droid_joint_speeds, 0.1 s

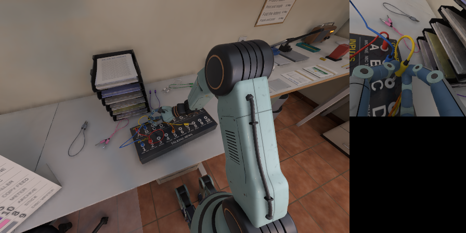R joints 5 29 117 97 61 -63, 492 174 850, 35 83 -42, 92 -40 -2, 6, tips 0 -22 146, 4 2 146, -7 2 148. Torso joints 150. Base. Camera 53 184 1394, 58 -21 -79, -34 -94 0

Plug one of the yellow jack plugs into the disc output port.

[0.00, 0.00, 0.00, 0.00, 0.00, 0.00, 0.93, 0.000, 0.010, 0.001, 0.000, 0.000, 0.000, 0.000, 0.000, 0.000, 0.000, 0.000, 0.000, 0.00]
